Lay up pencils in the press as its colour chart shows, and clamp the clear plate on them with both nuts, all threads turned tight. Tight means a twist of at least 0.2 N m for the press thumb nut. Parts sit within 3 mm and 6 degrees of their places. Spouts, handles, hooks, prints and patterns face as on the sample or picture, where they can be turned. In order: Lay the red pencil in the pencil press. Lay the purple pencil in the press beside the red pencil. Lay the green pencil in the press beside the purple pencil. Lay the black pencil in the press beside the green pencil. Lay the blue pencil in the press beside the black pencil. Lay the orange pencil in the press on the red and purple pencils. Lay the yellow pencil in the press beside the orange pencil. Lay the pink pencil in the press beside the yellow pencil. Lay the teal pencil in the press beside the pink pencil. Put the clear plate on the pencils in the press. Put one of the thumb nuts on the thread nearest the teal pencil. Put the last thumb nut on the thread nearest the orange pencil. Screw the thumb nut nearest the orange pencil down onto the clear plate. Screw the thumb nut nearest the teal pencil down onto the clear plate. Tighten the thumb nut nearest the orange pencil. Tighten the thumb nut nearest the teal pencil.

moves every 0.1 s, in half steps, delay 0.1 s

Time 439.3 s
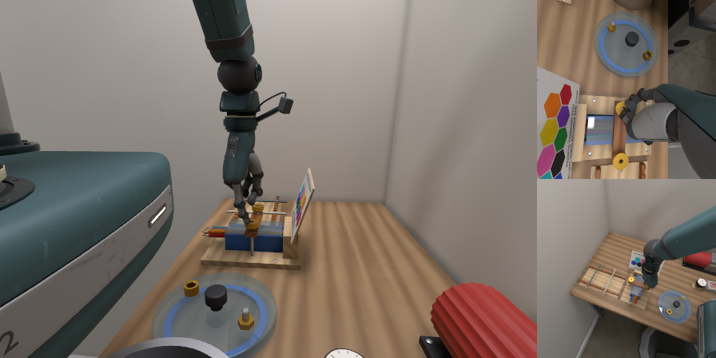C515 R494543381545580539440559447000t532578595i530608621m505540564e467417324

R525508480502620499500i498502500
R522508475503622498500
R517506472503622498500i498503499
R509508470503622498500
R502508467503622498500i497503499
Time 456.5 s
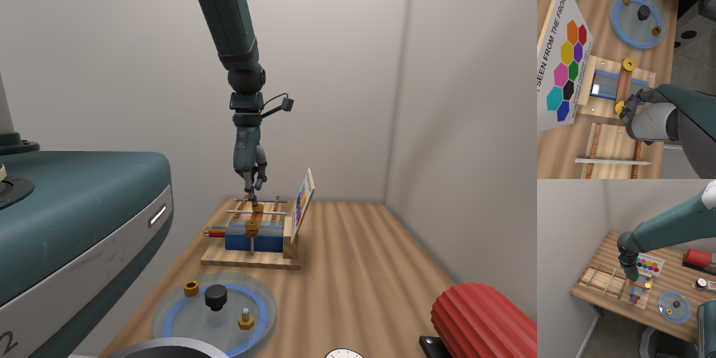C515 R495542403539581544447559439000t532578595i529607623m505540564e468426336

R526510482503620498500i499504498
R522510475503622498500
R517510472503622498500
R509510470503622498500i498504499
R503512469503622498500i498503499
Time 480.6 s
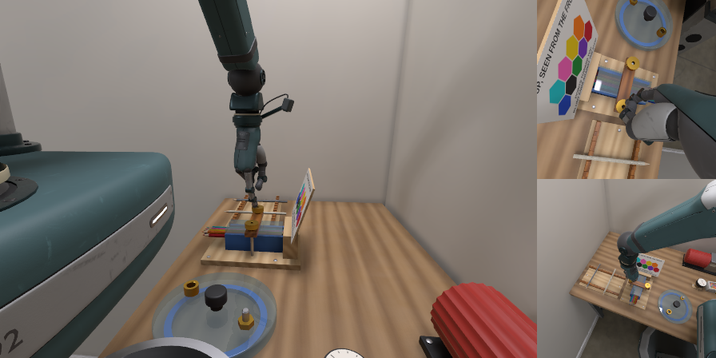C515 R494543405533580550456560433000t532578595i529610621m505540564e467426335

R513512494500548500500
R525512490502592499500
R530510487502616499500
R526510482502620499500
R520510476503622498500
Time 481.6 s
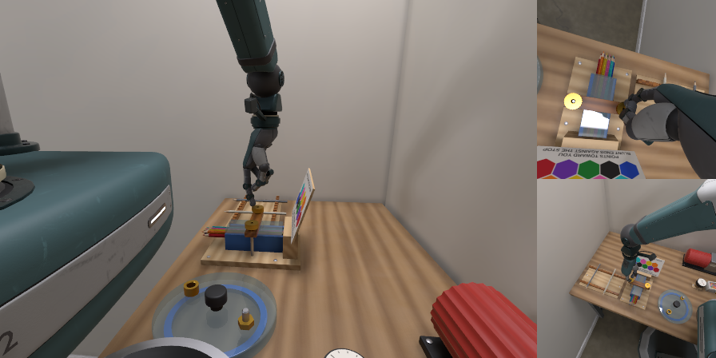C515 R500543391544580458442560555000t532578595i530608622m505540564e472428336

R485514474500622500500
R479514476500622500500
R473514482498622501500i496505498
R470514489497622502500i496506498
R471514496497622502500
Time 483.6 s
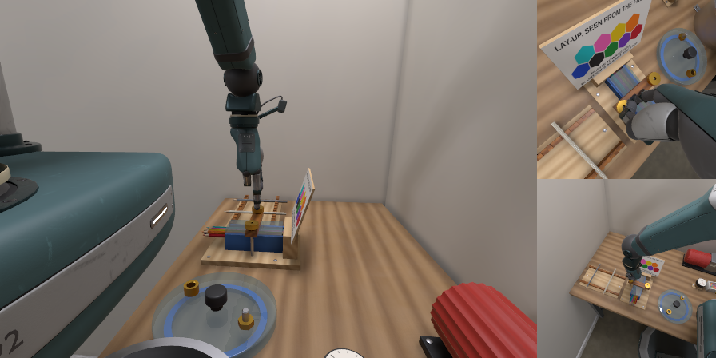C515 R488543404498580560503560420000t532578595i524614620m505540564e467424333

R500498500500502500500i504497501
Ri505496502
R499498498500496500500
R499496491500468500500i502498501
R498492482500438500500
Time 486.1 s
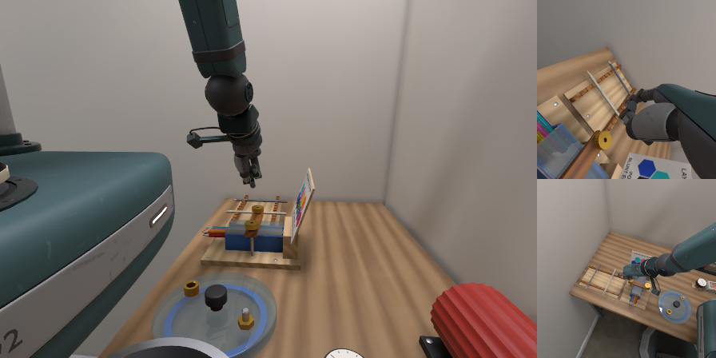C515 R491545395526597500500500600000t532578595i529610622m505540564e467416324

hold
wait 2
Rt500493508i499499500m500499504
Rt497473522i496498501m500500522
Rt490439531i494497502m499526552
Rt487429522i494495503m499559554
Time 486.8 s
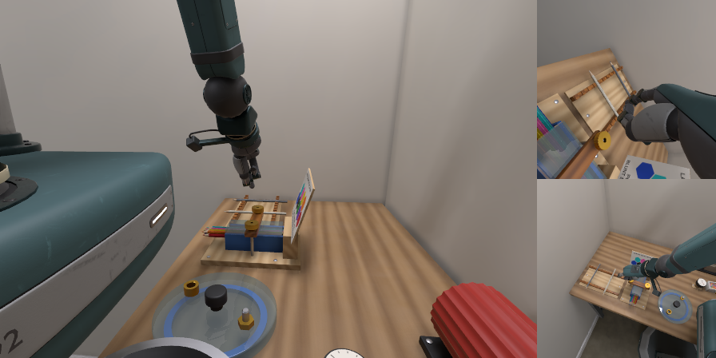C515 R491545395527596501498500600000t532570604i527609622m505538571e467417324

Rt486440507i496497502m499557535
Rt491463497i498499501m500537510
Rt495482496m500519500
hold
Rt499497499
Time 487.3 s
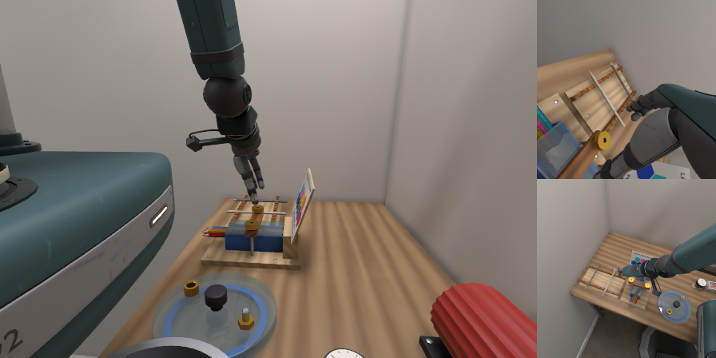C515 R491545395527596501498500600096t516491624i521605625m504600626e467417324

hold
Rm500501500
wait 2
R503516498503500498500t500505501i500495501m500494500
R506532498508500497500t500511501i500488501m500488500
R504534499t500515501i500490500m500488500
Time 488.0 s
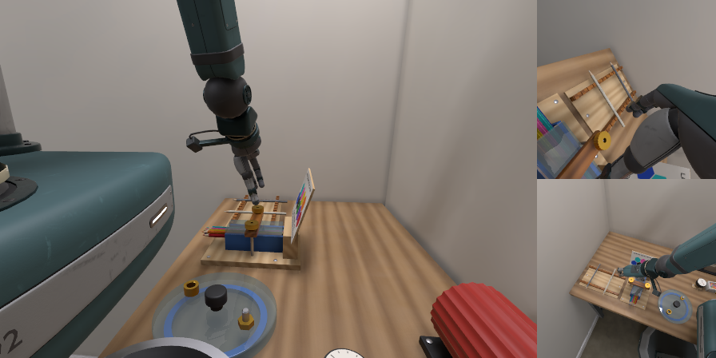C515 R491546395528596501498499600096t515489623i521602625m504605625e467417325

R502528499t500513500i500493499m500488500
R500526500t500512500i500493499m500488500
R500524500t500513500i500490500m500488500
R500516500t500512500i500489500m500488500
Rt500504500i500490500m500495500
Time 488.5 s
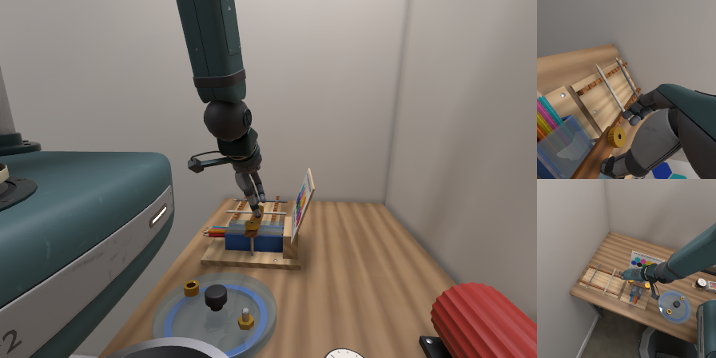C515 R491554395529596504498497600060t515510624i521586626m504584625e469423331

Rt500503500i500496500m500495500
Rt500503500i500497500
Rt500499500m500499500
Rt501508499i500492499m500497499
Rt502519496i500486497m500494498
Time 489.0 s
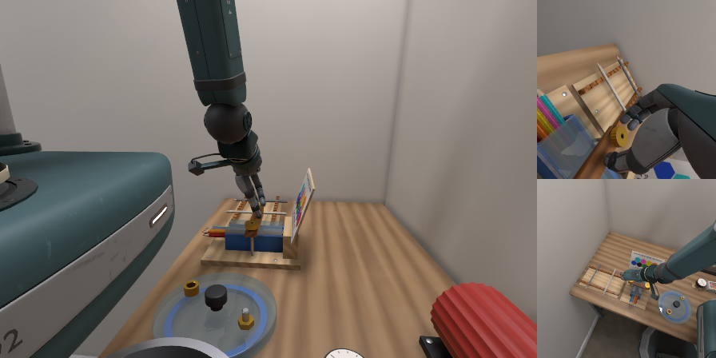C515 R491555395529596504498497600046t514516624i521577626m504576625e469423331

Rt503529493i500480495m500489498
Rt502526493i500483496m500489498
Rt502521493i499485496m500491498
Rt502521493i499484495m500494499
Rt502522492i499482494m500494499
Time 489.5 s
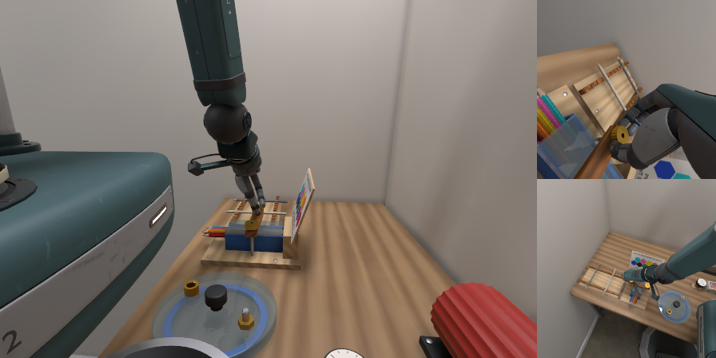C515 R491555394529596504498497600019t516531623i521565624m504565623e469423331

Rt502523492i499481494
Rt502524491m500494499
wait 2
R503500501501506504500
R504500499503516512500
R506500501504522517500
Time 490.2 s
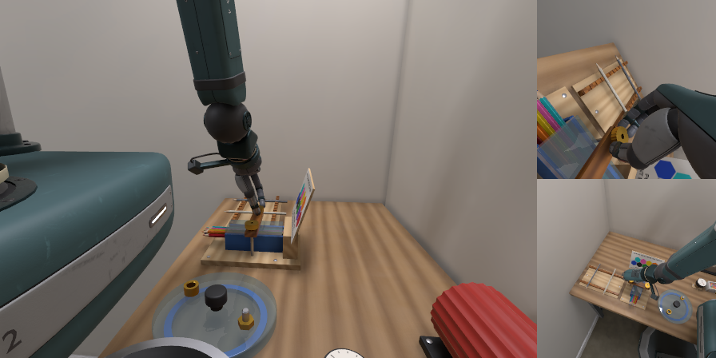C515 R491555395526596503501496600018t515530623i521564625m504563624e469423331

R507500500503526522500
R507500500504530524500
R509500499504530524500
R509500499505528521500t507525491
R509500499502524518500
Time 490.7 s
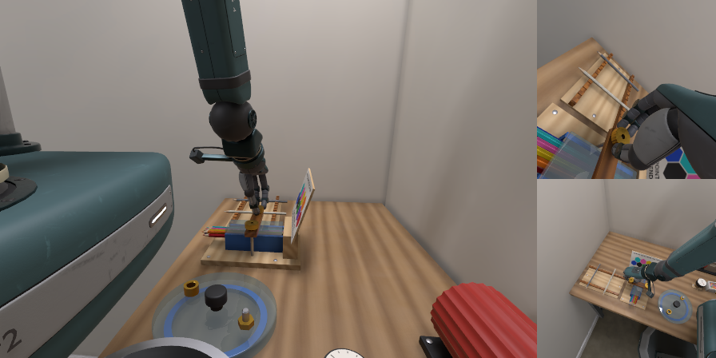C515 R491555395508600503526495596018t511530623i521563625m504563624e470423331

R508500497501516512500
hold
Rt509525491
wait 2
Rt510524491i499481493
R502500499501502502500
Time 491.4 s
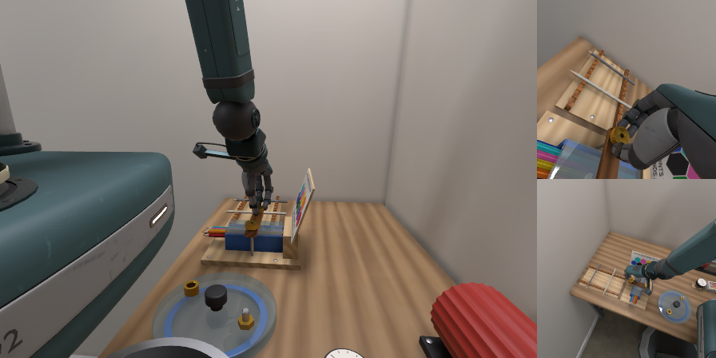C515 R492555395502600503535497594017t512530623i521564625m504562624e471423331

R502500499503510505500
R503502498505516511500
R503502498506520513500
R503500498506520513500t511525491
R505500497505518511500
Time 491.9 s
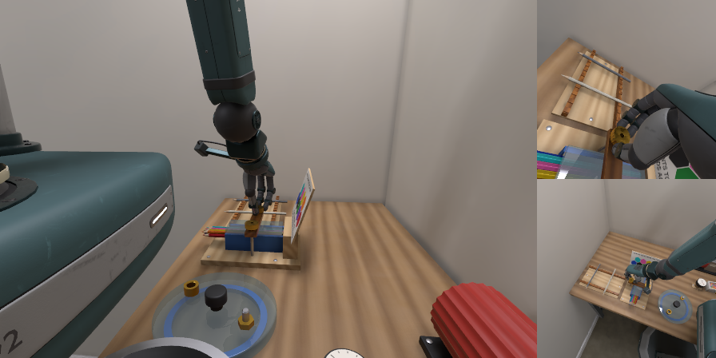C515 R492555394495600507546496589017t511531623i522564625m504562624e472423331

R503502498504514509500
Rt513524491
R504500499501504502500
Rt515524491
hold
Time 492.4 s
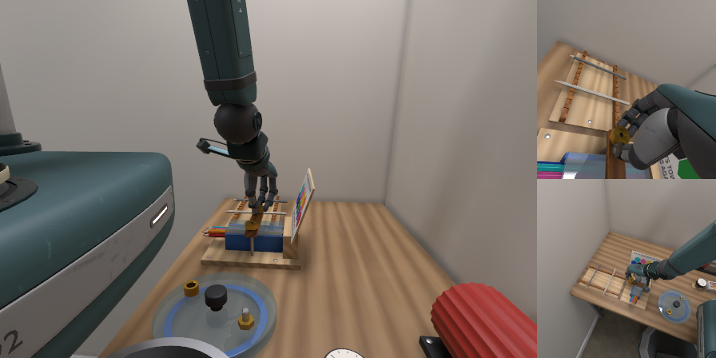C515 R492555394490599510553497585017t511531623i522564625m504562624e472423331

R502502499501502502500
R502502499503508505500t516525490m500496498
R503502498507514510500
R503502498511520512500
R505502497511522512500
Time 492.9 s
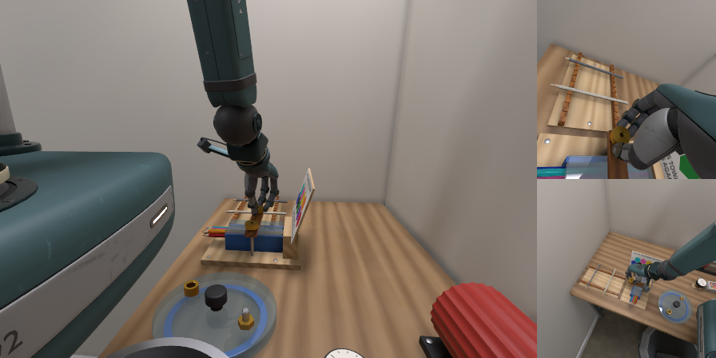C515 R492555394486598514558496581017t511531623i522564625m504562624e472423331

R505502497508518512500
R505502494507514510500t502521491i498481492
Rt496518493m501494498
Rt489511496i499486495m501495499
Rt489508498i500483494m501493498
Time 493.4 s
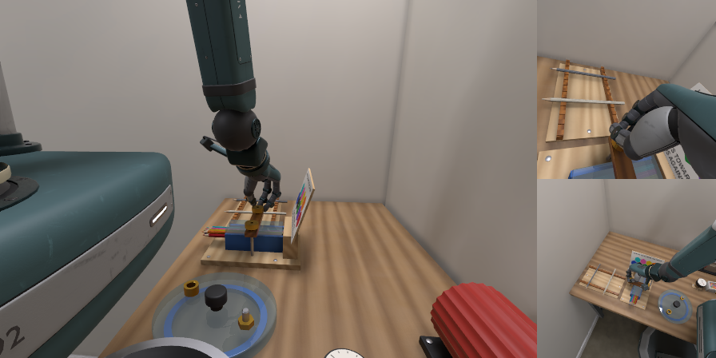C515 R492555396481596523568496574000t530548617i520560624m504561623e473424331

R504502488
Rt491506498i499484494
R502504489t490497502i499493497m500499500
Rt488482506i500507500m500508501
Rt487475506i500515500m500511501
R502504489t486471506i500516501m500513501
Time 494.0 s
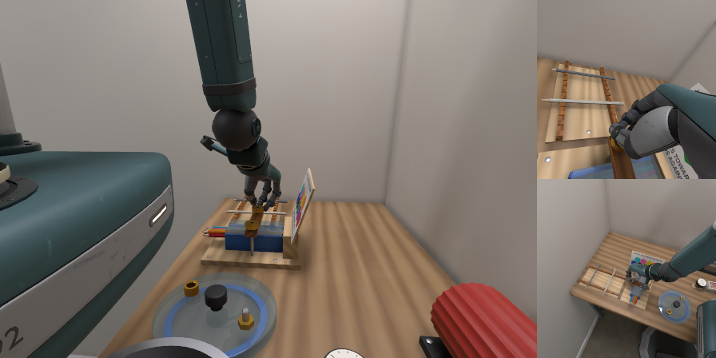C515 R492554396481596523568496573002t530546618i522562624m504565624e473424331

Rt483468506i499510501m500508501
Rt481469504
Rt483475501
Rt497498500i500499500
R500498500500500500500t504508501
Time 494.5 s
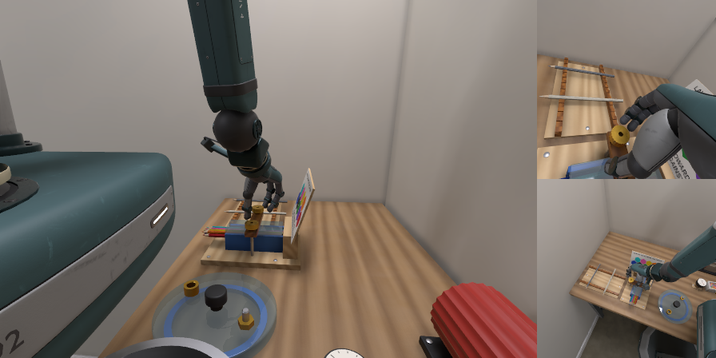C515 R492555394481596522568497573052t510508624i521575625m504575625e473424331

Rt505511501
hold
hold
R500492500498494497500t501501500
R500486500494488492500
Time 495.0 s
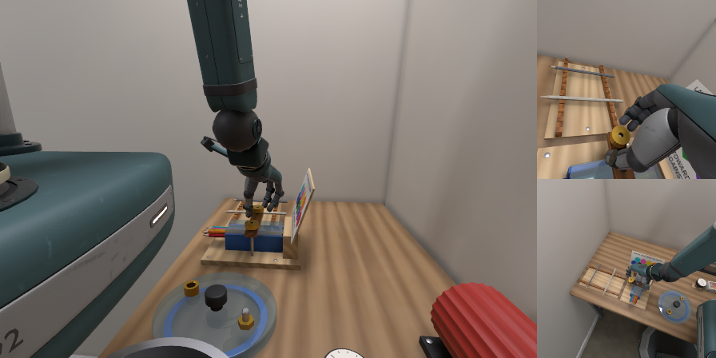C515 R492555394481596522568497573041t514519625i521574625m504575625e473424331

R498490501490480485500
R497496502489472481500
R496498505488470479500
R496498505488468479500
R497498502488468479500
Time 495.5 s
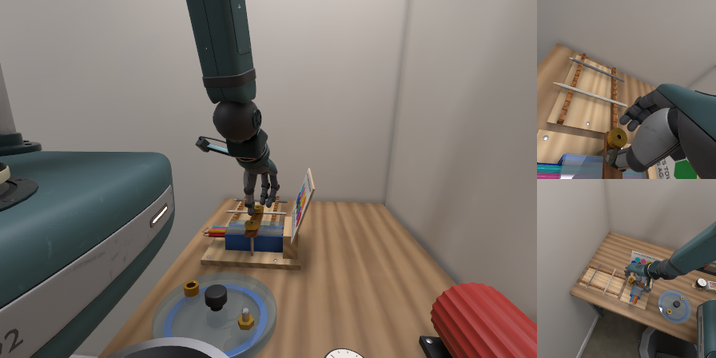C515 R492553395493599510549495587040t515519625i521574625m504575625e472422330

R496500501488468479500
R496500501490468478500
R496500501494468477500
R494500502494470477500
R494502502494470477500
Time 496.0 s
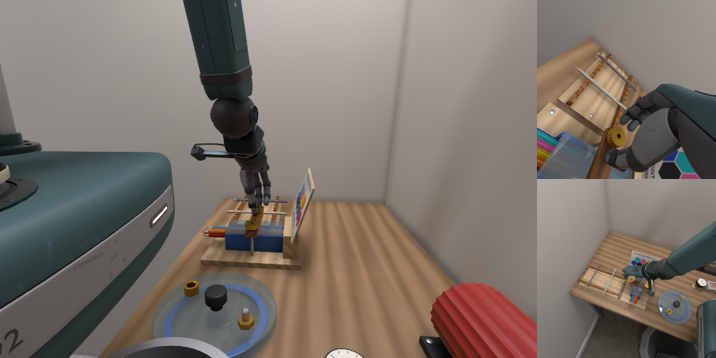C515 R492553394512599502521496598040t515519625i521574625m504575625e470422330

R496506501496470476500
R496512498499472477500
R497510499500482486500
R497504499
hold
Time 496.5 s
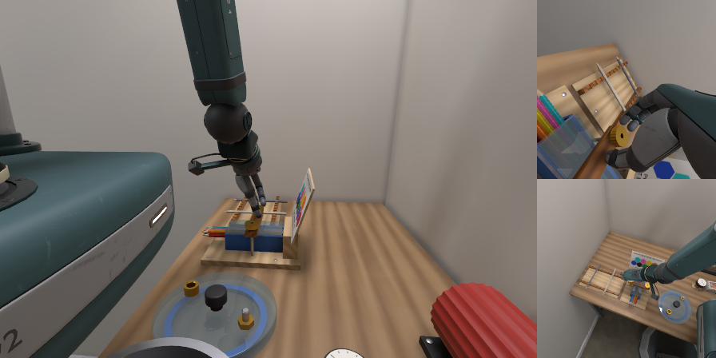C515 R491555395529596504498497600041t515519625i521574625m504575625e469423331

R500502500500500500500
Rt501500499
Rt500506500i500495500m500495500
Rt500505500
Ri500495500m500495500
Rt501505500i500494500m500495500
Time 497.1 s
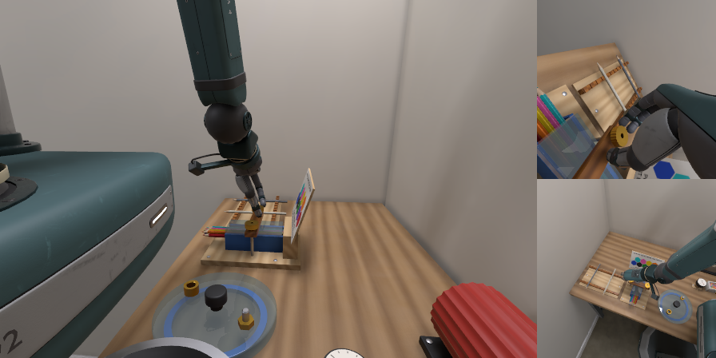C515 R492555395529596504498497600033t514522625i521570626m504571625e469423331

Rt501505500i500495500m500495500
Rt501506500i500494500m500495500
Rt501506500i500499500m500495500
R499500498t501506500m500495500
Rt501501499m500495500
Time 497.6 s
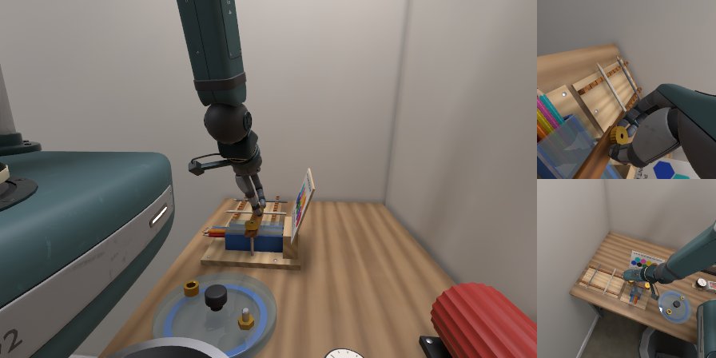C515 R491555395529596504498497600022t514527625i521566626m504563625e469423331

Rt501503499i500496499m500499500
Rt501514496i500489497m500497498
Rt502525492i499483494m500493496
Rt503531488i499479492m501490495
R500500500t503523492i499484495m501493497
Rt503521493i499485495
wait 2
R500500500502510506500
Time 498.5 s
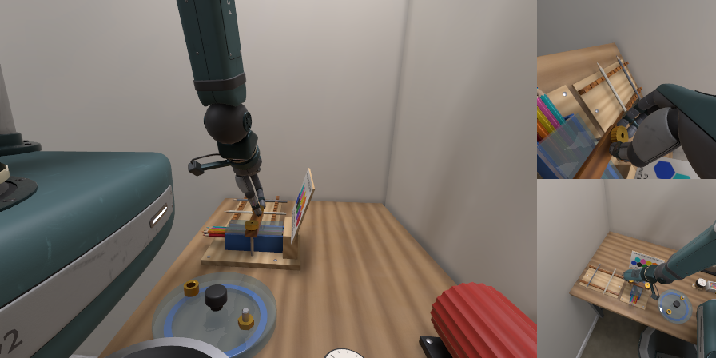C515 R491555395529596504498497600018t515530624i521565625m504562625e469423331

R503500501503520515500
R504500499504526519500t503523492i499484495
R504500499503528522500t504521493i499485495
R504500499504530524500t505524492i499483495m500492497
R504500499505530521500t506527490i498482493m500491496
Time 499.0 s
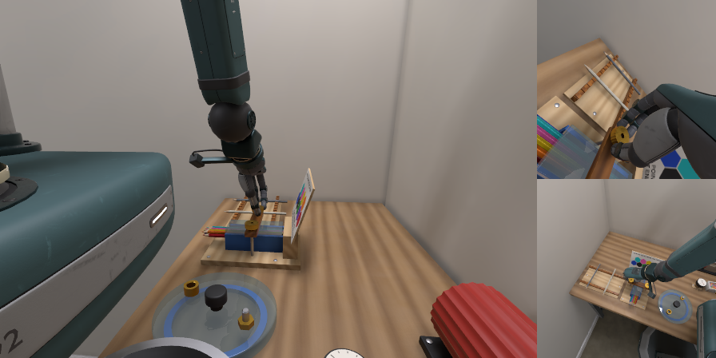C515 R492555395514599502518495598018t512530624i522564625m504562625e470423331

R504500499504524519500t508529489i498480493m500490496
R504500499503520515500
R503500498501512509500t510529489
R502500499
hold
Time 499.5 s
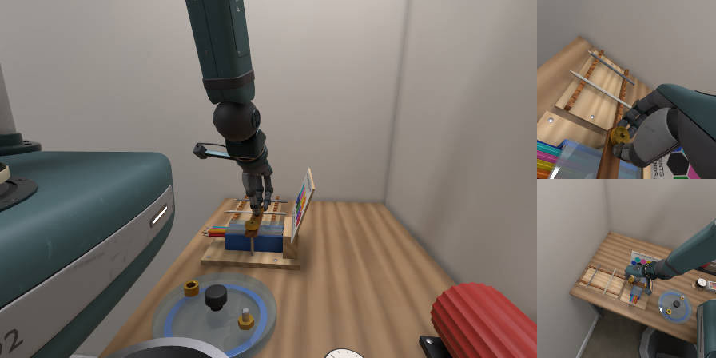C515 R492555395501600503536497593016t510531624i521564626m504561624e471423331

Rt511529488i499480492
hold
R502500499503508505500
R503500498504514509500t512529488
R503500498506518513500
R503500498507520514500
R503500498506518513500
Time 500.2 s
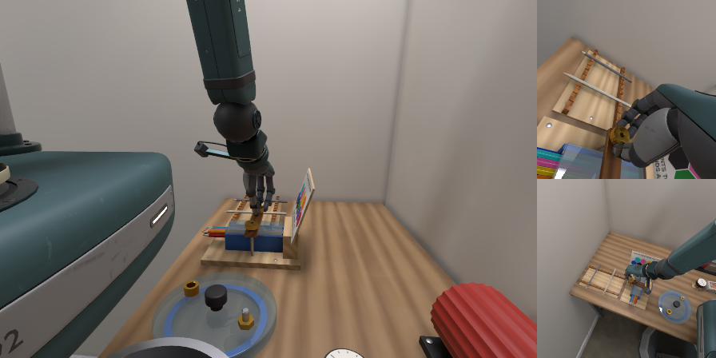C515 R492555394496600506543496590015t510531624i522564626m504561624e472423331

R503500498504514509500t514529489
R502500499503510505500
hold
Rt515529488
hold
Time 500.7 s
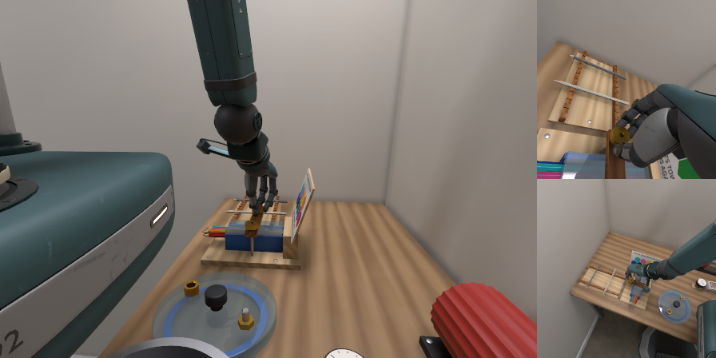C515 R492555394490599510552496585015t510531624i522564626m504561624e472423331

R502500499501502502500
R502500499503508505500t517529488i497479492
R502500499507514510500
R502502496509520513500
R502502496510522515500
R502502496511520512500t519529488
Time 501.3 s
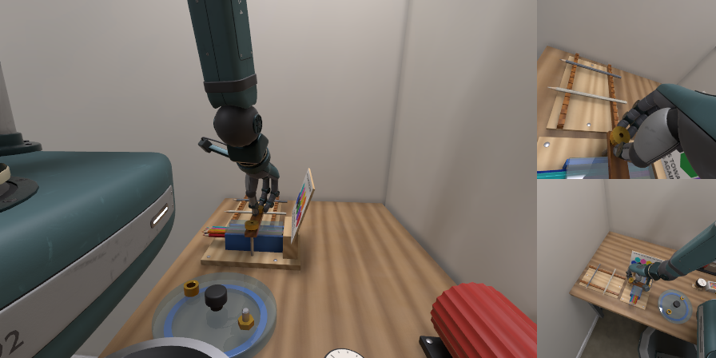C515 R492555394485597516561496579016t509532623i520564626m504561625e472423331

R501502497508514509500
R498502501503508505500m501495498
hold
hold
R497502502504504502500t512522492i501483494m500496498
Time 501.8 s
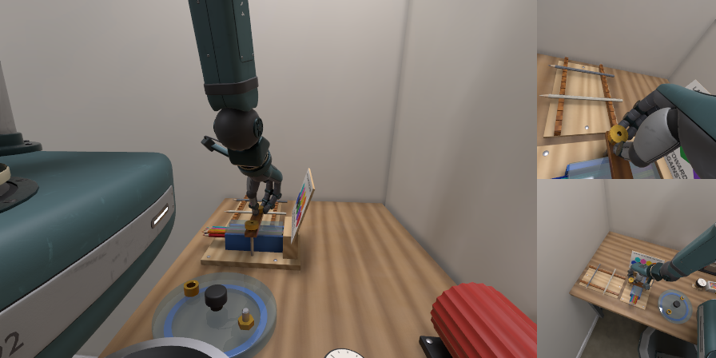C515 R492555394481596521568497574014t510533623i519565626m504558624e473424331

R497502502505506504500t505507498i500494498m500499499
R498502501506508505500t500499500i499501500m500501500
R498502501506510505500t501496500i499503500m500502500
R498502501506508505500t502494501i499504500m500504500
R498504501506508505500t505483501i501513499m500511500
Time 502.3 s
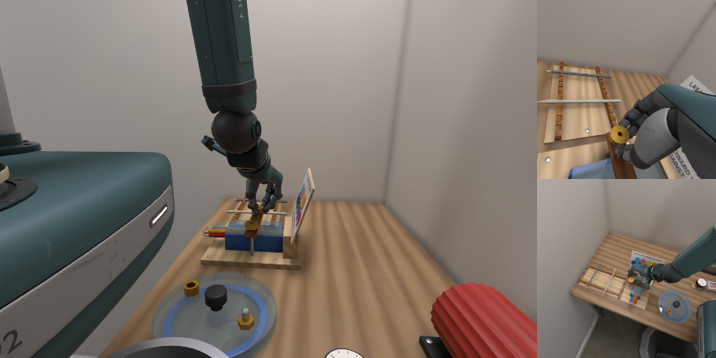C515 R492555394479594527572496569018t508532622i519568626m504561624e473424331

Rt508482501i501509499m500514500
Rt508483501i502505500m500514501
Rt504492501m500506501
Rt500501501i501499500
Rt498505500
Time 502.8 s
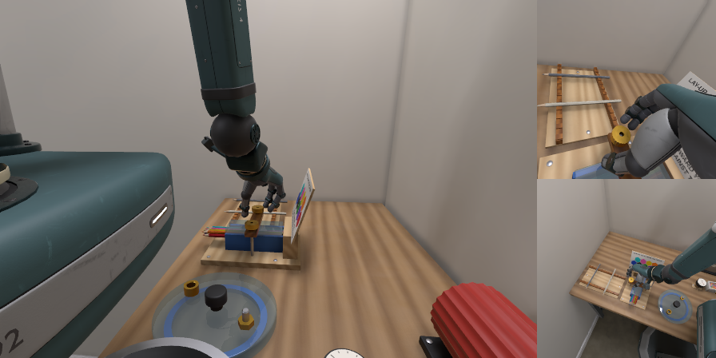C515 R492555394478593529574496567050t517512624i521577626m504577625e474425332

Rm500499500
R502498499
Rt500501500
hold
hold
R500484500
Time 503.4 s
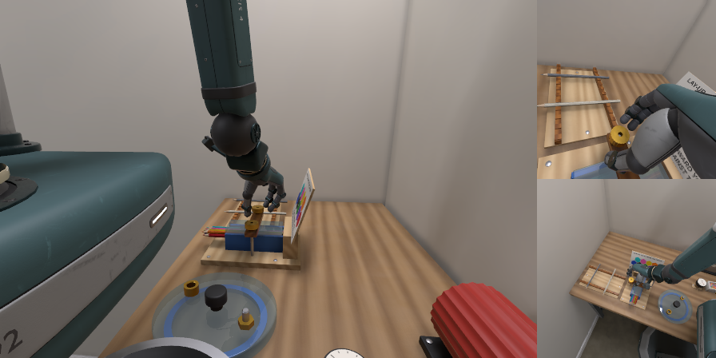C515 R492555394478593529574496567044t515517624i521576625m504576625e474424331

R502468499
R499466496498496497500
R499476491495492493500
R497488485493484486500
R495494479491478480500
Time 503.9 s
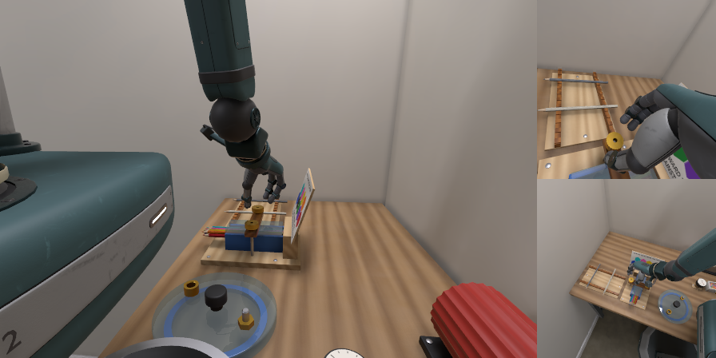C515 R492549393480594527572496569044t515517624i521576625m504576625e472420327

R493498476490474478500
R493498476490474478500
R493500476490474478500
R493500476490472478500
R493498476488472479500
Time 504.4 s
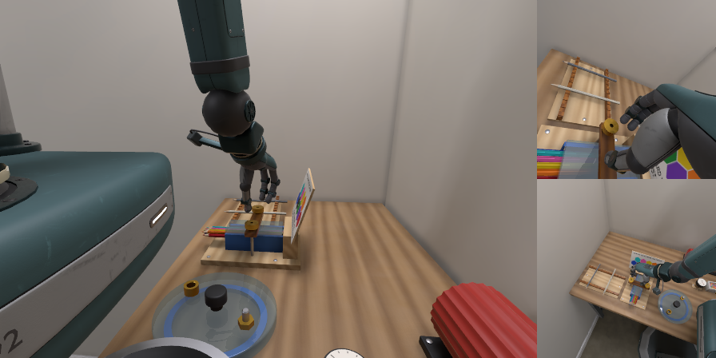C515 R491548386494599516553490584044t515517624i521576625m504576625e471417324

R494498473488474479500
R494500473490474478500
R494500473490472478500
R493500476490472478500
R493500476488472479500
